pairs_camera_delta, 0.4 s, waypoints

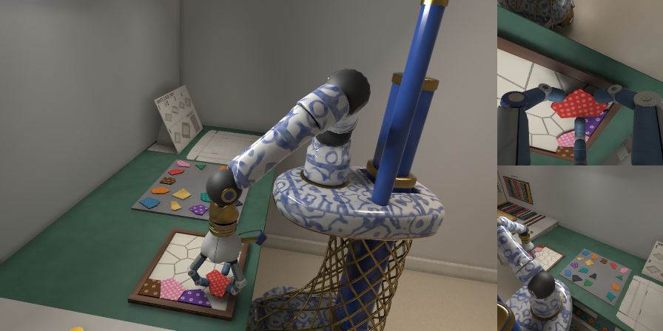R -65 273 779, -7 91 40, -26 37 -89, 47, tips 0 -32 134, 26 15 133, -28 16 133. Base. Camera 594, 9 -91 -40

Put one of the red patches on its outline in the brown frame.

position x=-3 y=+11 z=-20 rotation rx=-0.2 ry=-6.3 rz=-2.7 grip=-14 thumb thumb_x=+0 thumb_y=+3 thumb_z=-1 index index_x=-3 index_y=-1 index_z=-1 middle middle_x=+6 middle_y=-3 middle_z=-3 | base forward=+1 left=+0 turn_left=+0.0
